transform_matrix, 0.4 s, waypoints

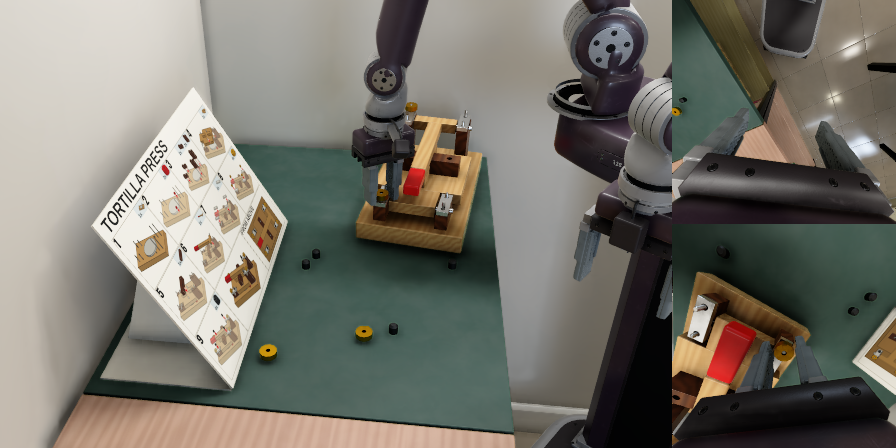R 246 -449 949, 0 0 -100, 93 -38 0, 32. L 350 14 1056, 0 0 -100, 0 100 0, 94. Base. Camera 1078 224 1602, -60 -57 -56, -68 73 -1
right matrix: 0.378 0.926 0.004 0.246 0.926 -0.377 -0.001 -0.449 0.000 0.004 -1.000 0.949; gripper: 0.032
left matrix: -1.000 0.000 -0.001 0.350 0.000 1.000 0.000 0.014 0.001 0.000 -1.000 1.056; gripper: 0.094
base: 0.000 0.000 0.000

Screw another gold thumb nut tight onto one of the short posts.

right matrix: -0.571 0.821 -0.001 0.246 0.821 0.571 -0.003 -0.449 -0.002 -0.003 -1.000 0.949
left matrix: -1.000 0.000 0.000 0.350 0.000 1.000 -0.001 0.015 0.000 -0.001 -1.000 1.056
base: 0.000 0.000 0.001
